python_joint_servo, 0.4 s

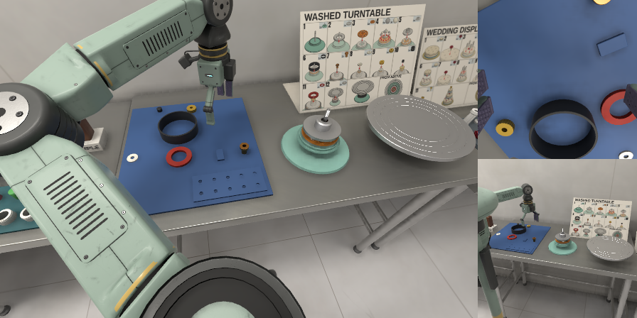R joints -46 106 78 96 72 99 -120, 727 -44 111, 0 0 -100, -92 40 0, 120. Torso joints 561. Base. Head -10 50. Camera 232 -13 486, 63 -11 -77, -17 -99 0
arm.servo_j([-0.796, 1.854, 1.364, 1.676, 1.260, 1.736, -2.094])
arm.gripper.move(0.120)
torso.move(0.561)
base.move(0.000, 0.000, 0.000)
head.move(-0.173, 0.874)

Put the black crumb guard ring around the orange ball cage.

arm.servo_j([-0.907, 1.805, 1.410, 1.591, 1.331, 1.722, -1.881])
head.move(-0.172, 0.872)
